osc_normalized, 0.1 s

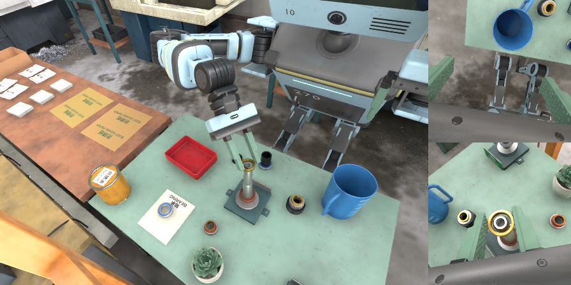R 548 -41 201, 34 63 -70, 88 -47 0, 32. L 384 199 306, 0 0 -100, 0 -100 0, 110. Base. Camera 823 114 625, -49 -45 -74, -59 80 -9

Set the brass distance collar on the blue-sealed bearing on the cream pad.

[0.010, -0.019, 0.091, 0.000, 0.000, 0.000, 1.00, 0.000, 0.000, 0.000, 0.000, 0.000, 0.000, -1.00, 0.000, 0.000, 0.000]
